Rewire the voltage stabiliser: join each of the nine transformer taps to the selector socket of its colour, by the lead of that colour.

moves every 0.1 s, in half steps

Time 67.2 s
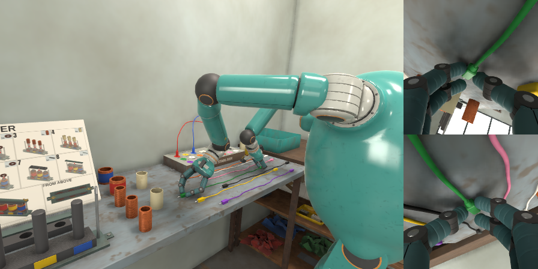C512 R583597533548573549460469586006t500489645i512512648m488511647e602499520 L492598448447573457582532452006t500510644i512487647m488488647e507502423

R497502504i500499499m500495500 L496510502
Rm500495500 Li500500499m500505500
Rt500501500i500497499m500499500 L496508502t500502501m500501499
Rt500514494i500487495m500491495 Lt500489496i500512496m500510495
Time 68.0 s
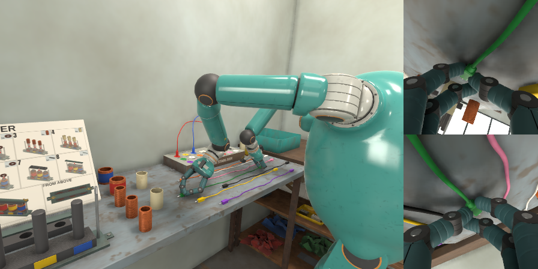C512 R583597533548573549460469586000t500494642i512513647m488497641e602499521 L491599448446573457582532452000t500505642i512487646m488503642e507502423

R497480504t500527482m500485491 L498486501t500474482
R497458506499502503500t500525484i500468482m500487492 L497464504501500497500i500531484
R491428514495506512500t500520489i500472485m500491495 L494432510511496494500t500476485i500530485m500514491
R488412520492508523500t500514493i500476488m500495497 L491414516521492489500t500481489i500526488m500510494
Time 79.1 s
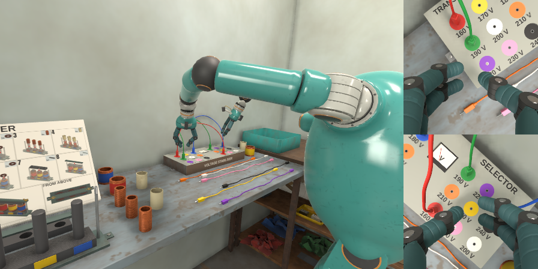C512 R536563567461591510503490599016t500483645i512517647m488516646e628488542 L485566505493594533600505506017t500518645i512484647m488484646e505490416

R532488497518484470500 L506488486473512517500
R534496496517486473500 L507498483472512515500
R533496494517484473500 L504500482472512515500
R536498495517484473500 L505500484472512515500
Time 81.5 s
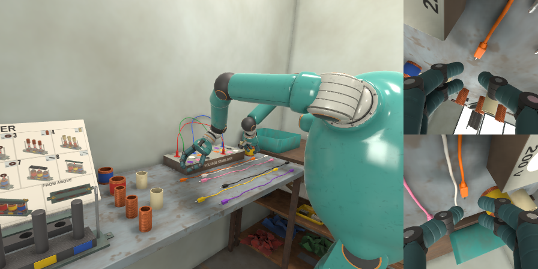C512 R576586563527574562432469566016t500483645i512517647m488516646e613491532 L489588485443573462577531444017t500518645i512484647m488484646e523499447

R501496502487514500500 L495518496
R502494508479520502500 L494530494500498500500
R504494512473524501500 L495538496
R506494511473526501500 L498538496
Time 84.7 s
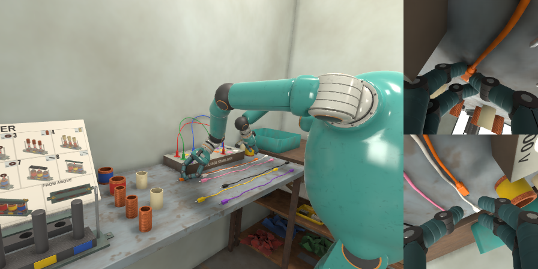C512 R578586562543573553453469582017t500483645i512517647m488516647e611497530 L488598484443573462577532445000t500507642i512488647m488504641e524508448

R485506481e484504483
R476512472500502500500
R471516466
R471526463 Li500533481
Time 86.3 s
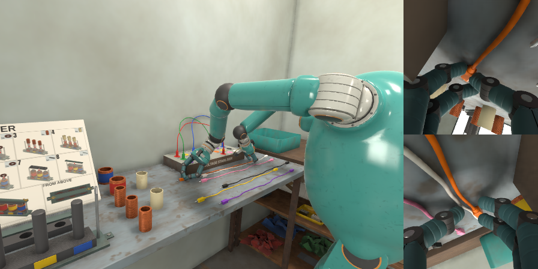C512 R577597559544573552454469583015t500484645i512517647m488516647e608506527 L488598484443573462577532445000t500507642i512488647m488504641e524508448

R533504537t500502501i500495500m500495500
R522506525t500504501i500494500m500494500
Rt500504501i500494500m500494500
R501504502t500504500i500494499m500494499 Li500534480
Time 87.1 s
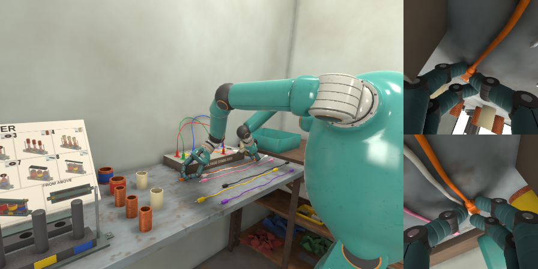C512 R582597564544573552454469583004t500488645i512513647m488505647e611504531 L488598484443573462577532445000t500507642i512488647m488504641e524508448

R500498500m500499499
R500494500t500513495i500489496m500490495
R498488501t500526485i500478489m500481488
R496484500t500527483i500477488m500480488
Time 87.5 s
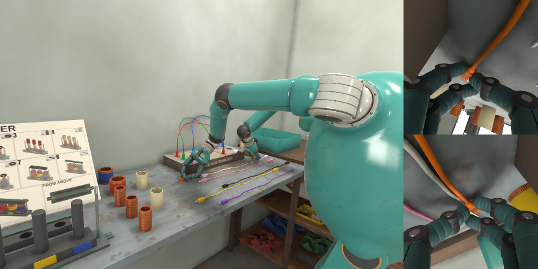C512 R582596564544573552454469583000t500491644i512512646m488498644e611503531 L488598484443573462577532445000t500507642i512488647m488504641e524508448

R497484499t500519489i500480490m500488493
Rt500512494i500484493m500494497
Rt500511495
hold
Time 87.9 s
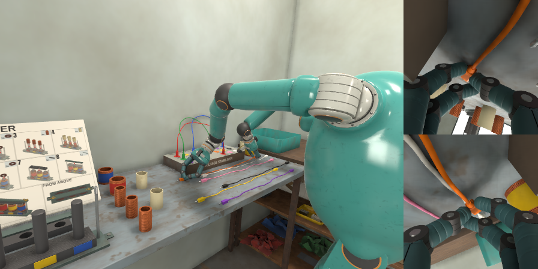C512 R582594564544573552454469583000t500492643i512512646m488497643e612502532 L488598484443573462577532445000t500507642i512488647m488504641e524508448

Lt500475485i500534479
R499498498 L500502500
R498484501 L500486500
R497464504498502501500 L501464502501498497500
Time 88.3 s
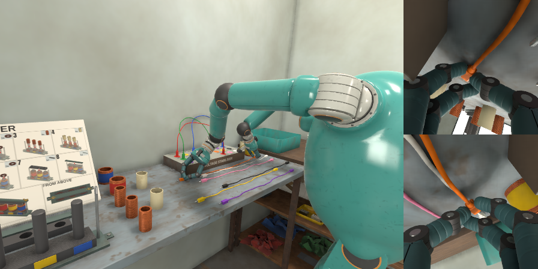C512 R582593564544573552454469583000t500492644i512512646m488497643e612501532 L488598484443573462577531445000t500507642i512488647m488504641e523507448

R497438506497506511500 L497434504511494494500t500477486i500533480m500513492
R497426506492510520500 L494418506519492490500t500482491i500529484m500509496
R494426510489512526500 L493418508525490487500t500488495i500525487m500505498e473426458
R490436512488514529500 L493430513527488483500t500493498i500520490m500501500e476438454
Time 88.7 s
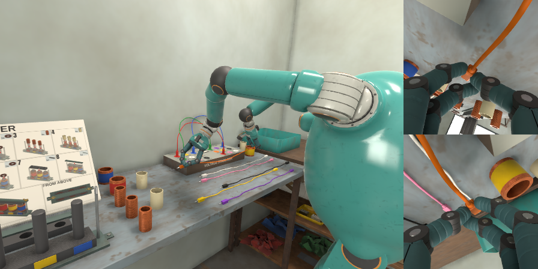C512 R580578565537581546464467587000t500492644i512512646m488497643e620488537 L487582486450581469582533453000t500508643i512489647m488503642e518493441

R487444514486514530500 L490440515529486482500
R485452515487514532500 L488448515529486482500t500490496
R485458515487514532500 L491456516529488482500
R484460517487516532500 L491458518530488484500t500487494i500519491m500503498
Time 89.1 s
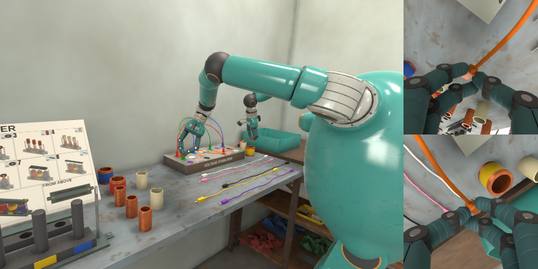C512 R577567568521591534481469593000t500492644i512512646m488497643e631480542 L485570489464592483590530469000t500510645i512490646m488503642e513485431

R483466516488516529500 L491464518530488484500
R483472516486514530500 L491470518529488482500
R482478514486514530500 L490476519528488481500
R482480517485516528500 L491476521527486479500
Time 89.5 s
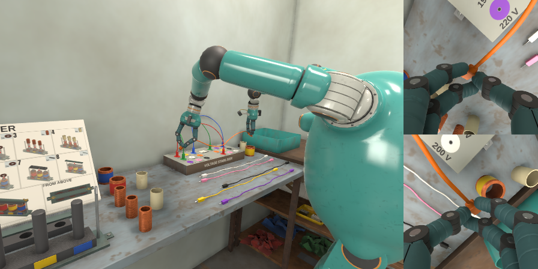C512 R572561571503597524498476597000t500492644i512512646m488497643e640479545 L484563494477597502596523484000t500510645i512490646m488503642e510483423

R478482514482516525500 L493480524525486478500
R475484513480516526500 L493482526525486478500
R471488509482516525500e513510507 L498486530524486476500
R466490504481516524500e505510504 L504490534522484477500
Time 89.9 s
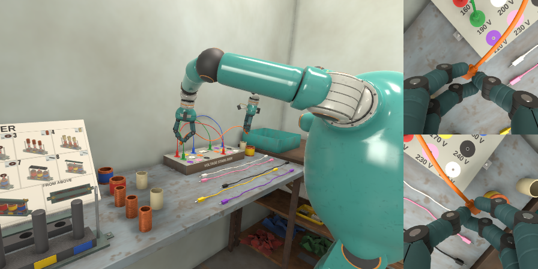C512 R567557573486598511513491599000t500492644i512512646m488497643e644481548 L483559500492598518600508497000t500510645i512490646m488503642e507486419

R458494497480518522500 L513494541522484477500
R452498491480518522500 L517498545521484475500
R442500485481520524500 L525498555522482477500
R438506481484520525500 L534504559523482479500
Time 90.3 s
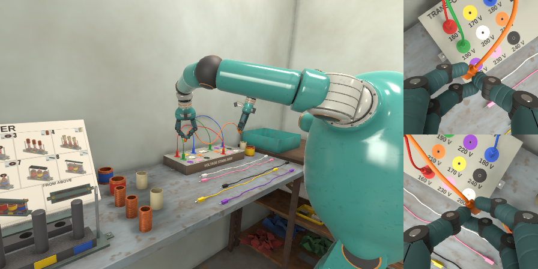C512 R556556572470596499527509596000t500492644i512512646m488497643e642486548 L487558511506594533599490510000t500510645i512490646m488503642e507491421

R433512472484520525500 L541508564524482481500
R429514468485520526500 L543512568526480481500e504522516
R425522465490520528500 L546520570527482483500e504522516
R428526466493520529500 L546526566527482488500t500485493i500520491m500504498
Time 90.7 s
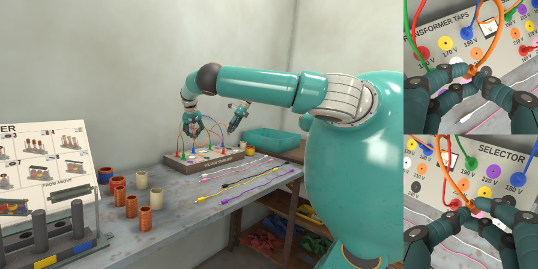C512 R540558565452588495537525589000t500492644i512512646m488497643e638491547 L496560526513585551594474520000t500510645i512490646m488503642e508495424

R440534468498516530500t500514493i500481491m500493496e487516498 L541532555528484494500t500487494i500518492m500503499
R454530477506512533500t500517491i500479489m500490494e496504497 L528530544533488503500
R470536486515508528500t500520489i500476488m500487493e494502497 L518538529531494511500t500484492i500522490m500505497
R482548491516502521500t500517492i500479490m500490495e486502494 L512546519524498515500t500480489i500524488m500508495
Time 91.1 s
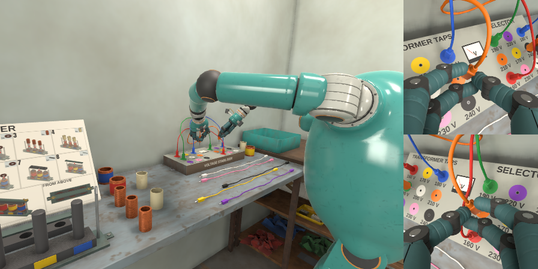C512 R529566560435576503540531586000t500492644i512512646m488496643e636494547 L503567536507572569593469523000t500509645i512489646m488503642e508500425

R488542495512498514500t500514493i500486494m500495497e483498493 L506542511515500512500t500485493i500520491m500504498
R495532498509498509500e486500494 L503532505508502507500t500488494i500519491m500502498
R500518500 L501518502m500502499
Ri500485494m500494497 L498504501501500502500
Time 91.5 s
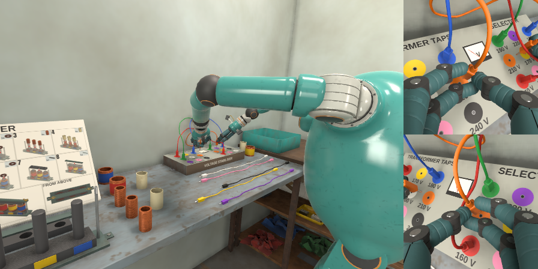C512 R528573560429570508537528589000t500492644i512512646m488497643e633494546 L504574537503567574594473520000t500509644i512489647m488503642e508503426

hold
hold
hold
L500500500
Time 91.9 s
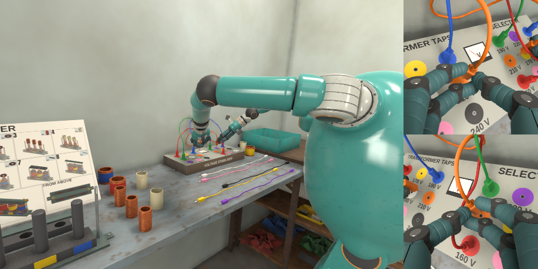C512 R528573560429570508537527589000t500492644i512513647m488497643e633494546 L504574537503567574594474520000t500509644i512489647m488503642e508503426

R499504498498502501500 L502502499499498498500
R500508496 L501506497494494494500
R500514496496502502500 L500514496492492493500
R499518498 L501520497493494495500
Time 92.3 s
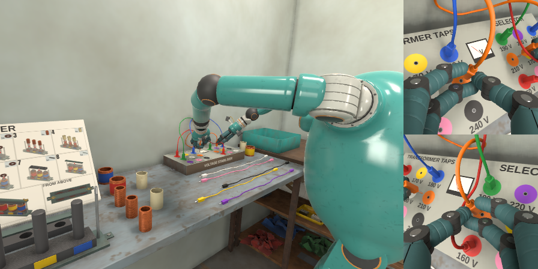C512 R528575559429570508538530587000t500492644i512513647m488497643e632494545 L504576537502570572592471525000t500509644i512489647m488503642e509503427

R500520500499502503500 L502522499495496496500
R500516500 L500518500
R500512500 L499512498
R500514500 L502514499
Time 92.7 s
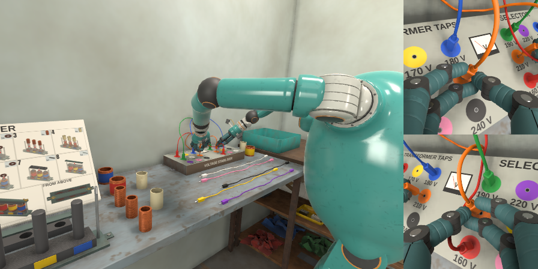C512 R528578559428569508539530587000t500492644i512513647m488497643e630495545 L504580536503571571592470527000t500509644i512489647m488503642e509505428

R500516500e498514501 L500516500
R500518500e502520504 L500516500
R500516500t500515492i500483493m500492496e502518504 L500514500t500485493i500520491m500504498
Rt500519489i500480491m500489494 L500514500t500482490i500522489m500507496
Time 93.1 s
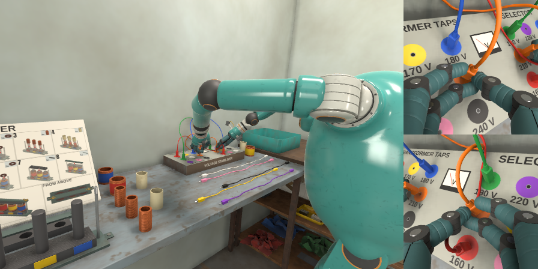C512 R528580559428569508539530587000t500492644i512512647m488497643e631498545 L504581537502570571592470526000t500509644i512490646m488503642e509506428

Rt500522487i500478489m500487492 Lt500478488i500525488m500509495
Rt500525485i500475488m500485491 Lt500475485i500527485m500511493
Rt500528482i500473486m500483489 Lt500473482i500530483m500513491
R501508502t500530479i500470484m500481487 L500508500t500470480i500532481m500515490
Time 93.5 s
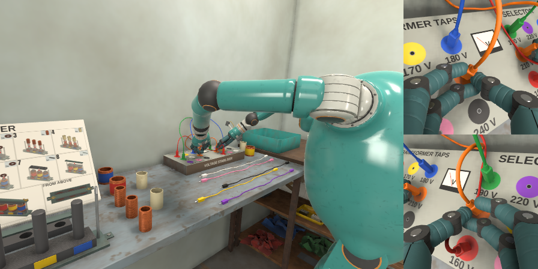C512 R527581559428569508539530587000t500493643i512512646m488495643e631499545 L504582537502570571592470527000t500508643i512489647m488505641e509507429

R503516501e503514501 L500516500i500533481
R502522499e503524501 L500522500
R500528500e501528502 L501528497
R501532502e502528504 L501532497
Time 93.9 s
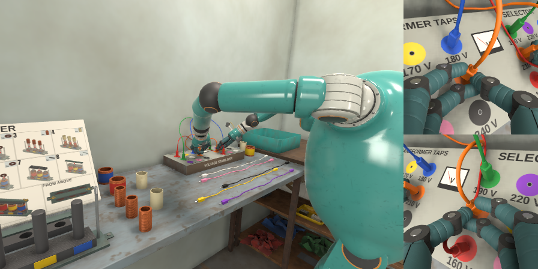C512 R527582559427568508538530587000t500494642i512513646m488495642e631502545 L504583537502569572592470526000t500508643i512489646m488506641e510508429

R500530500e502526504 L501536497
R502530499e502524504 L502536499t500470479i500531483
R503532501e504524503 L500530500
Re502522504 L499530498
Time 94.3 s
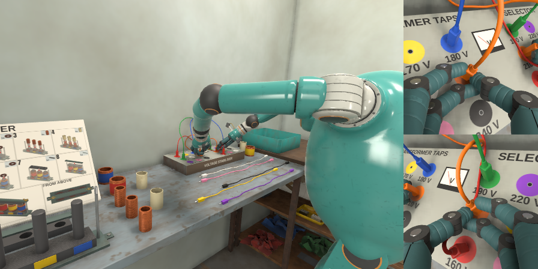C512 R527583559427567509538530587000t500494642i512512646m488495642e633505546 L504584537502569573592470526000t500507643i512489646m488506641e510510429

R502532499499500494500
L499530498495502498500
hold
hold
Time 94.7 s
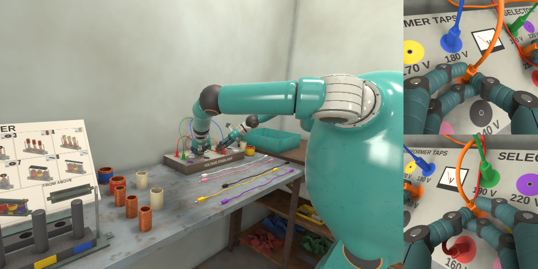C512 R527583559427568509538530587000t500494642i512513646m488494642e633505546 L504584537502569573592470526000t500507643i512489646m488506641e510510429

hold
R503522501 L499520498
R503514501 L499512498
R502508499 L499506498
R502502499 L499500498
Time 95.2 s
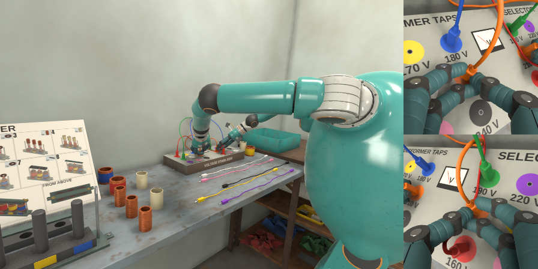C512 R527582559428569508539530587000t500494642i512513647m488494642e633505547 L504584537503570572592470526000t500507643i512489647m488506641e510509429

R503500501 L499498498
R501498502 L499496498
L499496498t500473482i500530484m500512492
R502498499t500526482i500471484m500484489 Lt500472482i500531483
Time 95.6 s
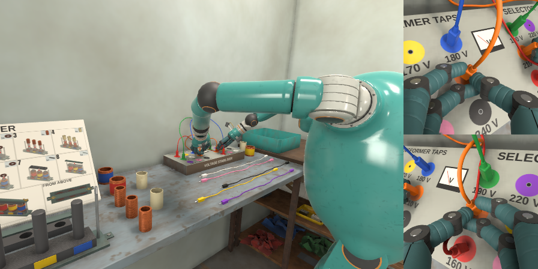C512 R527582559429570508539530587000t500494642i512513647m488494642e633504547 L504584537503571571592470526000t500507643i512488647m488506641e509508429

Rt500527482i500470484 Lt500471480i500532482m500514491
Rt500528480i500469483m500482488
R502502499 L501500497
R502512499 L501510497
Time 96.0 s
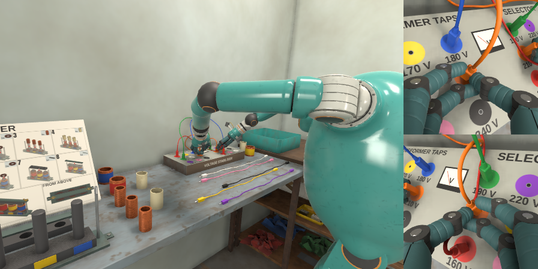C512 R527582559429570508539530587000t500494642i512513647m488494642e633504547 L504584537503571571592470526000t500507643i512488647m488506641e509508429

R504520498t500528481m500483488 L501520497t500478486i500526487m500510493
Rt500520488i500477488m500492494 L501518497t500492496i500509497m500504498
R502514499t500503498i500491495m500509501 L501512497t500501500i500499500m500499500
R502510499t500490503i500502499m500521504 L501508497t500502500i500498500m500498500
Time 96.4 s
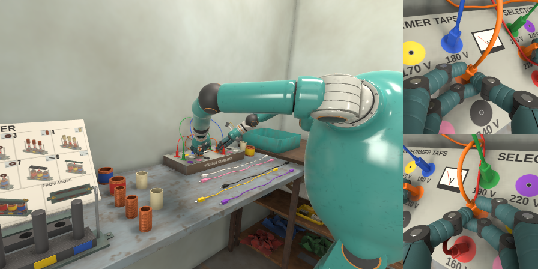C512 R527582559428569509539530587000t500494642i512513647m488497642e633505546 L504584537502570572592470526000t500509643i512488648m488505641e510509429

R502506499t500488503i500503499m500520504 L501504497t500502500i500496500m500497500
R502502499t500487503i500504500 L502500499t500503499i500496499m500496500
R503498496t500490502 L501496497t500505501i500496499m500486503
R510486497i500501501 L502484490t500505502i500498499m500484505
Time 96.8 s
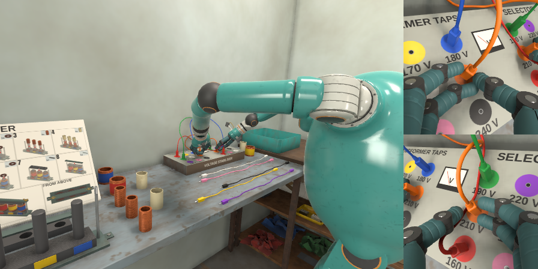C512 R527582559428569508539530587018t500481645i512517646m488516646e634504547 L504583537503570571592470526003t500512643i512483647m488500641e509508428

R519472497 L500472479498500501500t500505502m500485505
R527458495504496491500t500500501e518450504 L502458470491504505500i500501500m500490504
R531452490508490480500t500503500 L502450465481508508500t500502501m500494502
R531452486510486472500t500504499 L501452463474510511500
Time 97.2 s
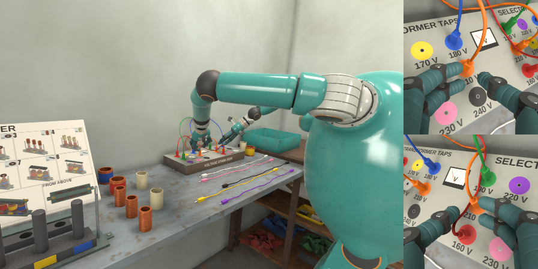C512 R533573558432573508538524589021t500479646i512517647m488516646e637495548 L504574531502575567593475525016t500517645i512483647m488485646e508498424

R533462485512484467500 L504462461469512514500
R530468484512484467500 L504468461469514514500
R532470483513486468500t500501500 L503472458469512514500
R533474480513486468500 L504476452469512514500
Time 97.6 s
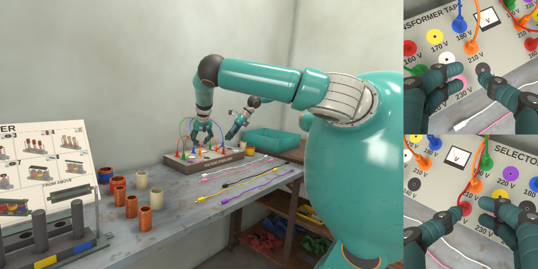C512 R540566555451586509531508595018t500482645i512517647m488516646e637486546 L504567522499588548597490520017t500517646i512483647m488484647e509488424

R534478480512484467500 L505478450469512514500
R538484478512484467500 L506484447468512512500e514460504
R540488477513484468500 L505488445469512514500
R541490474513484468500 L507490444469514514500
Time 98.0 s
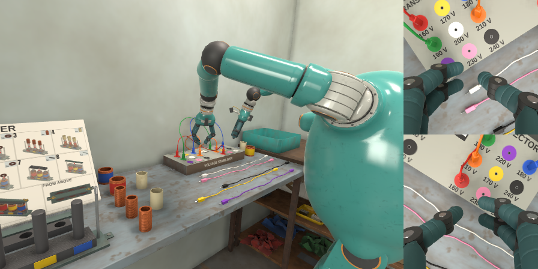C512 R549561550471595513519492598017t500482646i512517647m488516646e635479543 L505563510492596528599505511017t500517646i512483647m488484647e511479424

R544494472512486467500 L507496440469512514500
R546498471512486467500e480472479 L507498435469512514500
R546500471513484468500e479472477 L507500433469512514500
R548504468513484468500 L509504432469512514500
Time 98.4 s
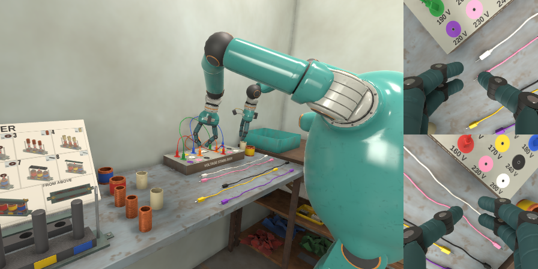C512 R559561544492598520504480598017t500482646i512517647m488516646e631473539 L506562495484598507599517500017t500517646i512483647m488484647e513473423

R550508467513484468500 L508508430467514515500
R552514466513484468500 L508514426467514515500
R552516466513486468500 L509516423469512514500
R556520464512486467500 L510520420469512514500
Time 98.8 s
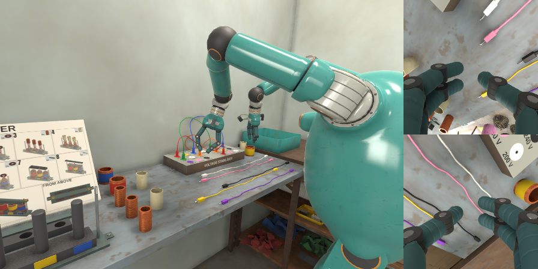C512 R571563537512595530487471595017t500482646i512517647m488517646e627470535 L508565479472595487595526485017t500517646i512483647m488484647e515470423

R556524464512484467500e464498474 L508524421469512514500e508492511
R557530463513484468500 L510532420469512514500e509498518
R556536461513484468500 L510538420469512514500e507506521
R556544461513486468500 L510544420469512514500e498528522
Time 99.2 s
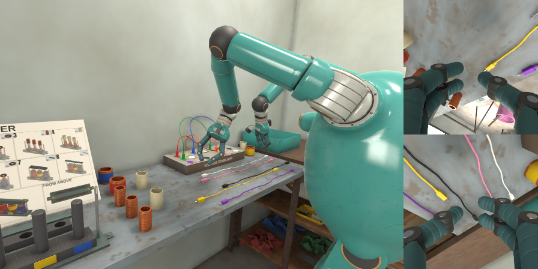C512 R584569529529586541469468589017t500482646i512517647m488517646e619471529 L510571461460586469590531469017t500517646i512483647m488484647e516469426

R556552464513486468500 L509552423469512514500e489548522
R545556469512486471500 L507556437473512514500e491558525
R535558477510488476500 L505558450479510511500e489568522
R521550484504494486500 L504550469487504505500e491556514
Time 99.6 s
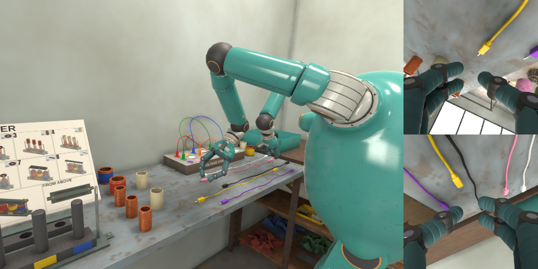C512 R594580523541574552453468582017t500482646i512517647m488517646e608480523 L511582446449575457584532456017t500517646i512483647m488484647e514481431

R511540492 L503540485e494540510
R504520498 L501518497
L502508499500500500500
L500500500
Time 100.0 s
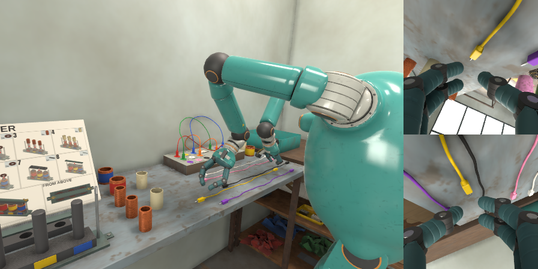C512 R596586522543573553452469582017t500482646i512517647m488517646e606485522 L511587444448573456583531455017t500517646i512483647m488484647e513486432

hold
L499502498
R503508505500502500500 L495508496
R507518510500504500500 L491518491500502500500
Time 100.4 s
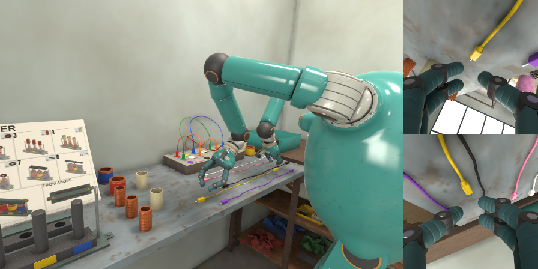C512 R596587523543573552453469583017t500482646i512517647m488517646e606485523 L511588444448573456583531455017t500517646i512483647m488484647e513486432

R512530514500510500500 L486530487500504500500e486530487
R511538517500514500500 L485538485e483544480
R509538513500512500500 L489540488500502500500e486542487
R506532508500508500500 L494534492
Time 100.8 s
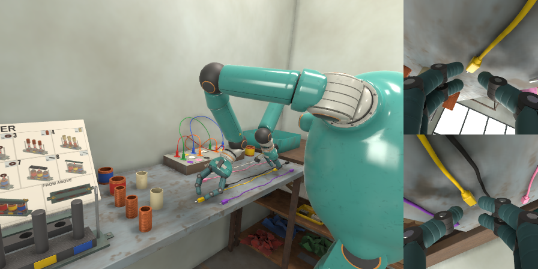C512 R598594526548573548460469586017t500482646i512517647m488517646e606491525 L508596441447573457582531453017t500517646i512483647m488484647e510494429

R504526503 L498526496500502500500
R501516502 L497516499t500496500i500505500m500504500
R499508503 L498514501t500496501m500505500
R501506506t500504500i500495499m500497500 Li500506500m500505500
